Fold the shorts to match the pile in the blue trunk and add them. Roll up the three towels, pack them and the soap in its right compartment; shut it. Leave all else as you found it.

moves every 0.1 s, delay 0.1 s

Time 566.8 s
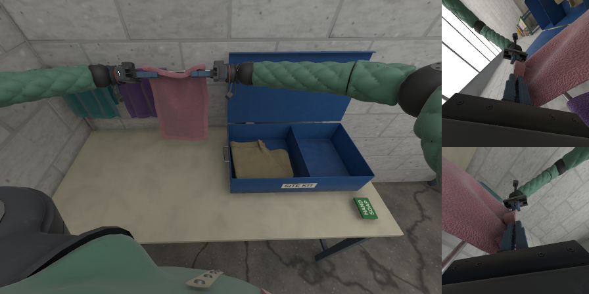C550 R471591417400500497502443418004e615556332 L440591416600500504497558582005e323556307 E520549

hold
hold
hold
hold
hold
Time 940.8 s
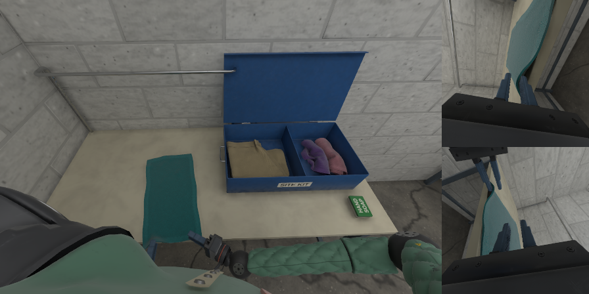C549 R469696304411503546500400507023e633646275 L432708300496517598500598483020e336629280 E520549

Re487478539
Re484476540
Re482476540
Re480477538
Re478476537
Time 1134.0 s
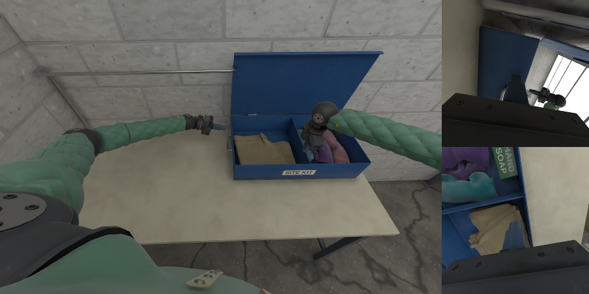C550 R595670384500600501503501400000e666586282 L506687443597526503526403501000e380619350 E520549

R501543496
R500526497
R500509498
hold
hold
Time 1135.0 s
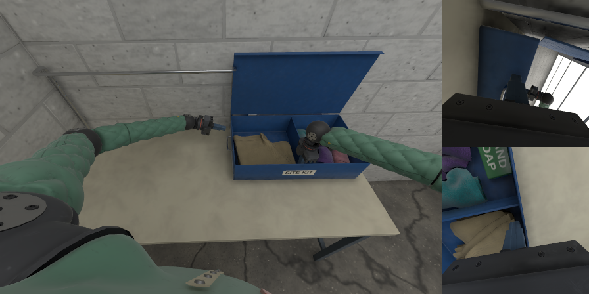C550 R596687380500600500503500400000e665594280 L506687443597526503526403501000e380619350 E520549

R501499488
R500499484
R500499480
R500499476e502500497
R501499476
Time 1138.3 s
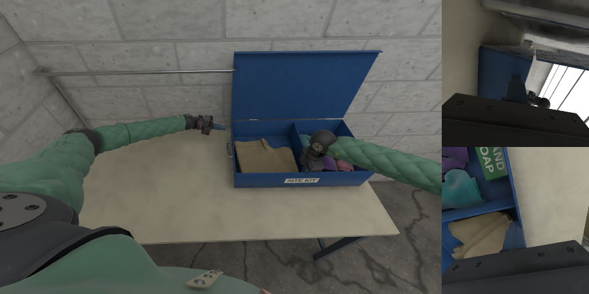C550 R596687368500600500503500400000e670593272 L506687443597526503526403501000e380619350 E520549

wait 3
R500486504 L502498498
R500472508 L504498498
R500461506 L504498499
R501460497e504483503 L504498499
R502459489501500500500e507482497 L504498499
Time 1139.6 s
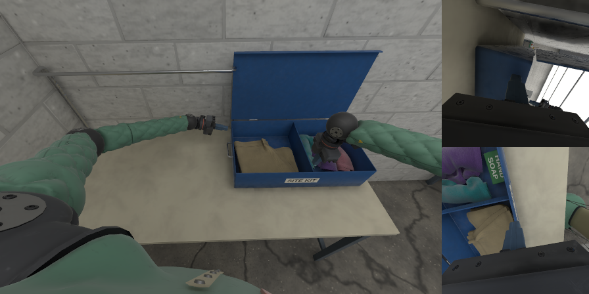C550 R597658361500600505503505400000e678580264 L509687443597526503526403501000e382619351 E520549

R505474469504500500500 L504498500
R506476468504500500500 L504498499
R507477466504500500500 L504498499
R507480467504500500500 L504498499
R504488479
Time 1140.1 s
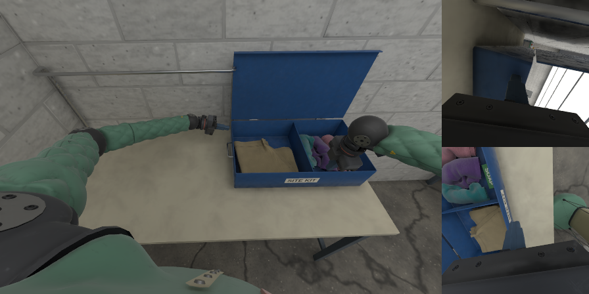C550 R600645345500599513503513401000e685574248 L511687443597526503526403501000e383620352 E520549

hold
R500499499
hold
hold
hold
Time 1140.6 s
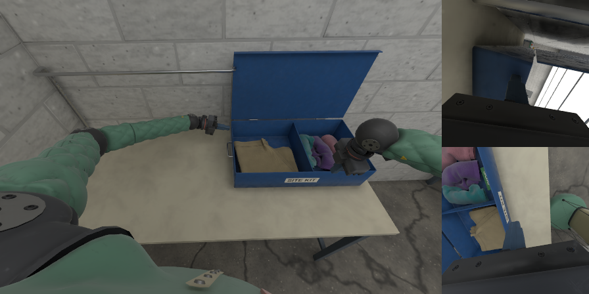C550 R601643342500599514503514401000e687573242 L512687444597526503526403501000e384620352 E520549

L499497498
L499497498
hold
L500498499
hold
hold
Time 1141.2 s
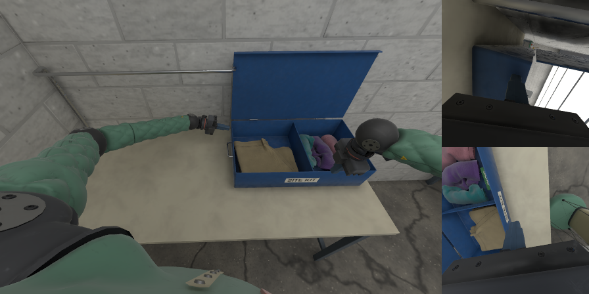C550 R601643342500599514503514401000e687573242 L511686444597526503526403501000e384620352 E520549

hold
L501498498
L505498498
L510498499
L513498500
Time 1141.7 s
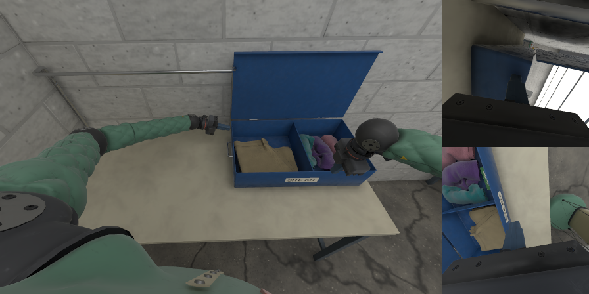C550 R601643342500599514503514401000e687573242 L513686443597526503526403501000e384620352 E520549

L514498500
L518499498
L522499497
L527499496
L530499495
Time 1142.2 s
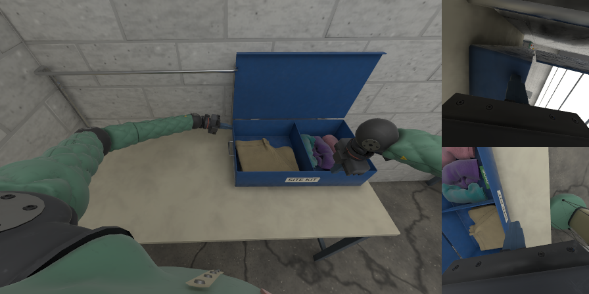C550 R602643342500599514503514401000e689573242 L517686445597526504526403501000e389620354 E520549

L530499494
hold
hold
hold
hold
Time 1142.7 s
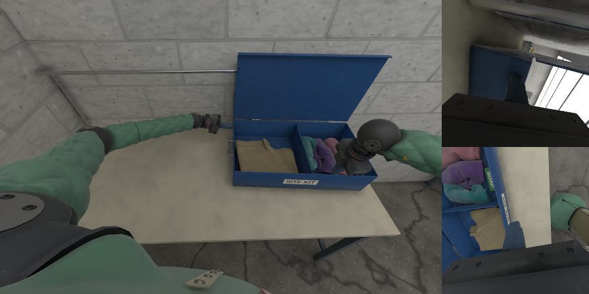C550 R603643342500599514503514401000e690573241 L518686446596526504526403501000e390620354 E520549

hold
hold
hold
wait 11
R510511499504500499500
R518523499508499498500e501507492
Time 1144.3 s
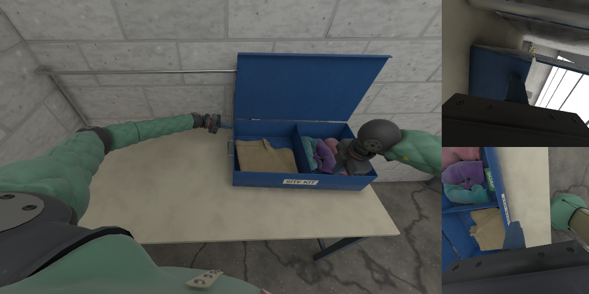C550 R603643342500599514503514401000e690573241 L517686446596526504526403501000e390620354 E520549

R523529498510499497500e501509488
R524528499510500497500e501509488
R524527499510500497500
R524528499510500497500
R524527499511499497500
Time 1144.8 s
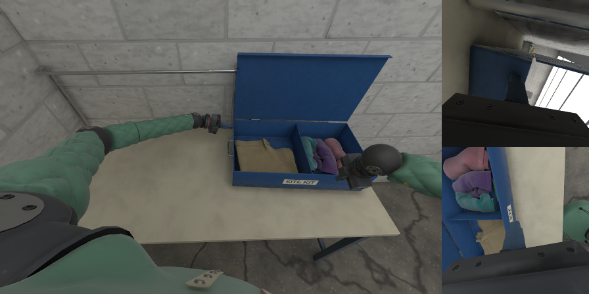C550 R614658342505595531505530405000e692576231 L517686446596526504526403501000e390620354 E520549

R524527500511499497500
R525526499511499497500
R525526499510499498500e499508491
R526526499511499498500
R525525500511499497500
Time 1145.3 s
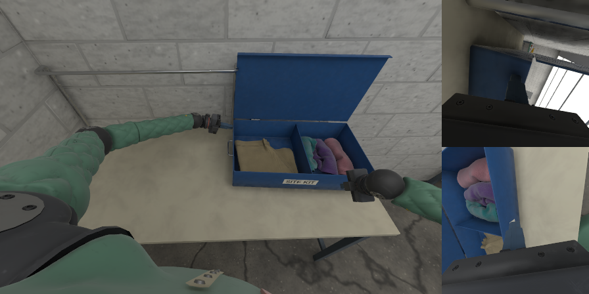C550 R626672343509588547509547412000e692581220 L517686446596526504526403501000e390620354 E520549

R525524500511498497500
R524521501511498498500
R517513500508499499500
R510507499505500499500
R506504499
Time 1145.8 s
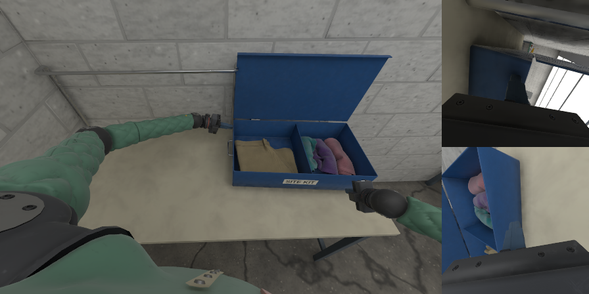C550 R636682343511578562513560421000e691585212 L517686446596526504526403501000e390620354 E520549

R506504499502500500500
R506503500502499500500
R506503499503499500500
R506503500
R504504500502500500500e496514501
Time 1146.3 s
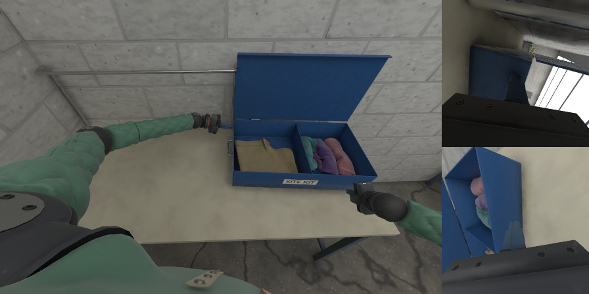C550 R639685344511575565514563424000e691586210 L517686446596526504526403501000e390620354 E520549

R504504501503500500500e493524494
R505505499e491531487
R508503499503500500500e490531485
R507504500503499499500e489532486
R508505500503499499500e487534485
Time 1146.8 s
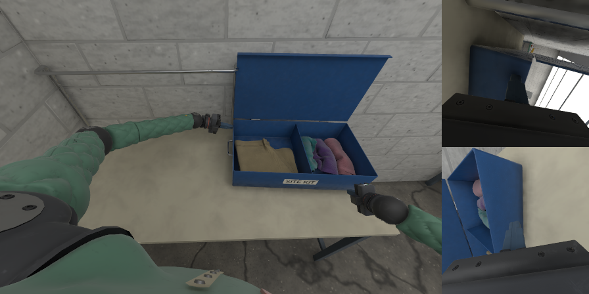C550 R641686344511573568514566426000e688595204 L517686446596526504526403501000e390620354 E520549

R507505500503500500500e485535486
R507504500503500500500e485531488
R507504499503500499500e485530489
R508505500503500499500e485529490
R508505500503500500500e486527491
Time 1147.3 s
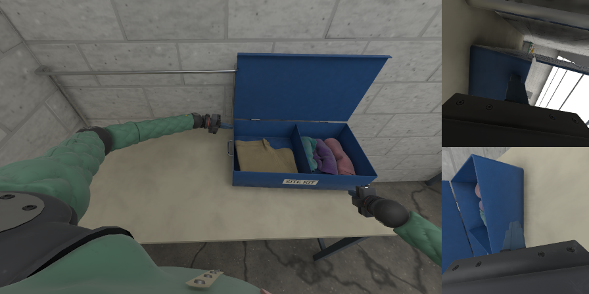C550 R644689345511570571516569429000e682609194 L517686446596526504526403501000e391620355 E520549

R508506501503499500500e484528492
R513512503505499499500e477539488
R521518505507499498500e468548486
R523522512507499498500e466550494
R522521522506499498500e468547509
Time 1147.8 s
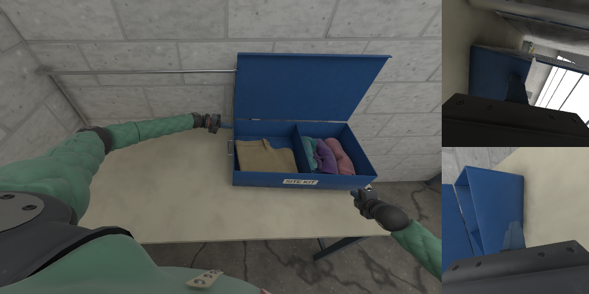C550 R651695347511564576518574435000e672625186 L517686446596526504526403501000e391620355 E520549

R515516525e472541517
R507506520502500499500e478531517
R502500516e480525515
R500499514e485520516
R500499515
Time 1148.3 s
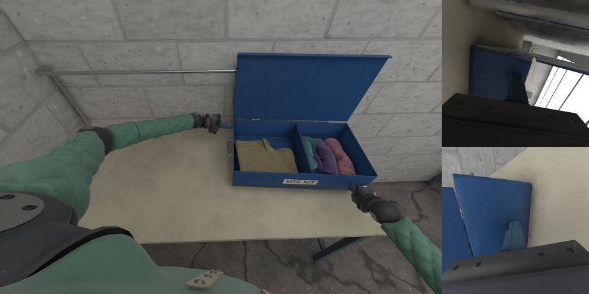C550 R655701358511560579521577439000e660642190 L517687446596526504526403501000e391620355 E520549

R501499517
R500499523
R498499527
R496499530
R494499533e497507534
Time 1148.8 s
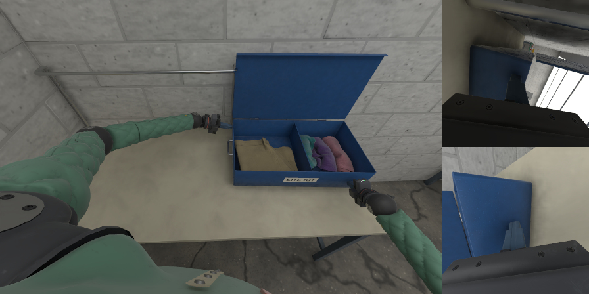C549 R657701365514561578519575437000e657646197 L516686448596527505527404501000e390620356 E520549

R491498537e498506536
R501500500500500500510e499501503 L501500500500500500500 B500500500
R498500496501499500505
hold
hold
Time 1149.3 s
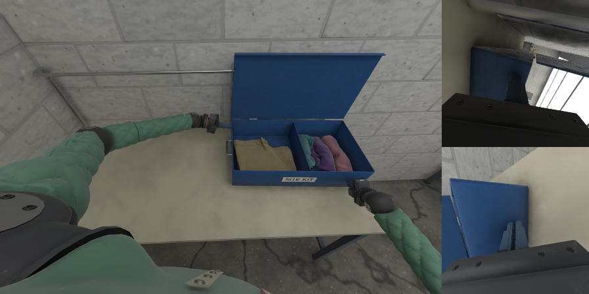C549 R656702364516563576517574435003e654648197 L514687449596527506527404501000e388620356 E520549

hold
L503498497
hold
R500498507 L503498497
R500498504 L505498497
R500497500502498500500 L508498497
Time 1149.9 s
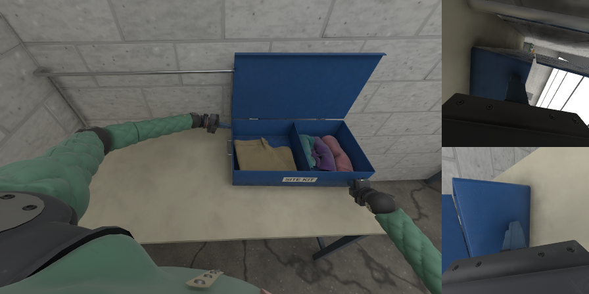C549 R656701364515563576518574436000e654647197 L514687448596527506527404501000e388620355 E520549

R500497497 L511498497
R500496496502498500500 L514498497500501499500
R501495495503498500500 L516498497
R502495493503498500500 L519498497500501500500
R503495492503498500500 L522498497500501500500
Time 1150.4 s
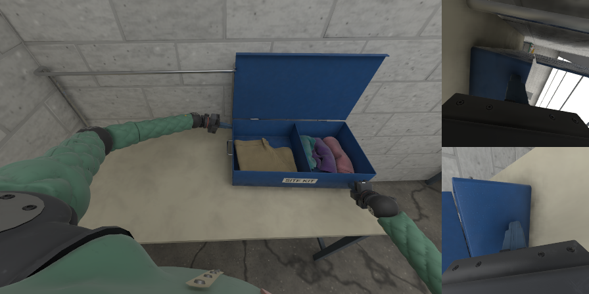C550 R656701361513562578519575437000e656645193 L516687448596526505526404501000e389620355 E520549

R502497490502498501500 L525498497
R502498489 L528499497
R502498490501499500500e500500496 L530499497500500499500
R502500494501499500500e498502498 L531499497
R502501497e498503502
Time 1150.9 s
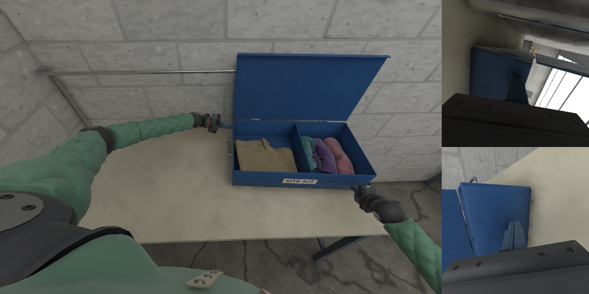C549 R657699357511559580521577440000e659643189 L517687448596526503526403501000e392620356 E520549

Re499502504
hold
hold
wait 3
R502500499
R504501499
